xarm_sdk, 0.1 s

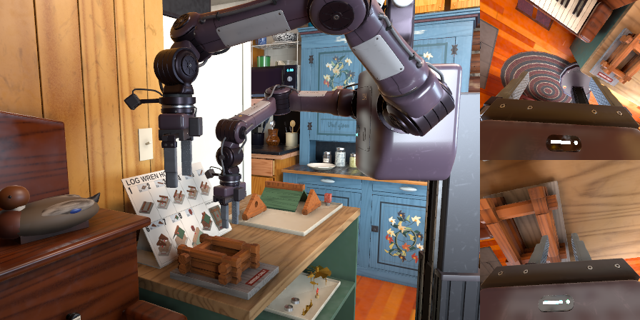R 503 -110 134, 0 0 -100, -50 -86 0, 40. L 553 309 361, 0 0 -100, 0 -100 0, 110. Base. Camera 367 1043 499, 9 -99 -14, -100 -9 -1
right.set_servo_cartesian([503.2, -109.6, 134.1, 179.9, -0.1, -30.2])
right.set_gripper_position(312)
left.set_servo_cartesian([552.9, 309.4, 361.0, 179.9, 0.1, 0.0])
left.set_gripper_position(850)
base.move(0.0, 0.0, 0.0)

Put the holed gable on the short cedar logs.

right.set_servo_cartesian([497.9, -159.6, 149.0, 179.9, 0.2, -38.5])
right.set_gripper_position(219)
left.set_servo_cartesian([552.8, 308.1, 361.4, 180.0, 0.1, 0.0])
